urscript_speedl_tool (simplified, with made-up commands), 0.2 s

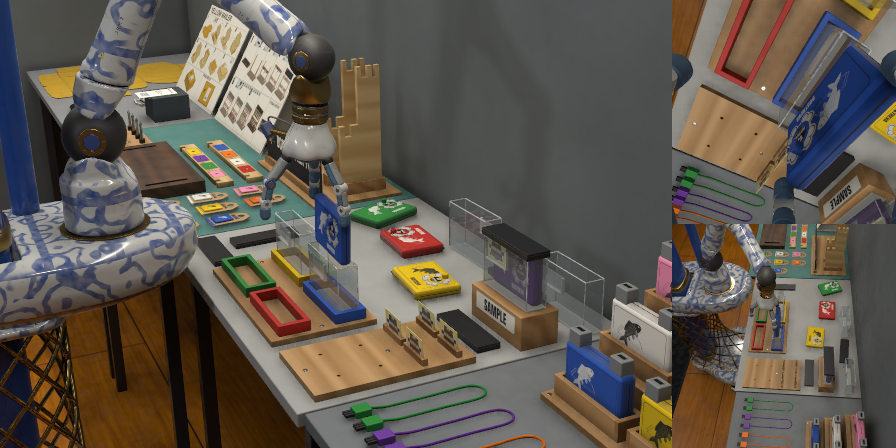R -69 578 1620, -7 100 2, 92 6 38, 134, tips 0 -73 148, 66 38 148, -65 37 148. Base. Camera 780, -1 35 94, 100 4 0

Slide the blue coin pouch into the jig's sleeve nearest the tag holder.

speedl(in_tool([0.012, 0.012, 0.051, -0.01, -0.16, 0.01]), a=5)
rq_move(20)
set_thumb([0.000, 0.000, 0.000])
set_index([0.000, 0.000, 0.000])
set_middle([0.000, 0.000, 0.000])
set_base([0.000, 0.000, 0.00])
